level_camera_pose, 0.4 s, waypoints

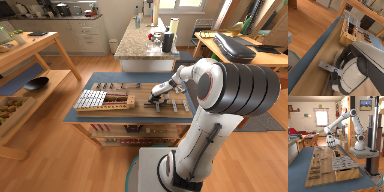R 105 592 439, -2 99 -16, -100 -1 5, 11, tips 25 43 155, 25 89 156, 9 62 105, -14 57 94, -31 56 84. Base. Head 0 48. Camera 1349, 0 74 67, 100 0 0
R526648360498599484400499505011t500500500i500500500m500500500r500500500l500500500 B500500500 E500500

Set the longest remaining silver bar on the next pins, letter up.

R526649360498599483400499504011r500499499l501500499 B500499500 E501500
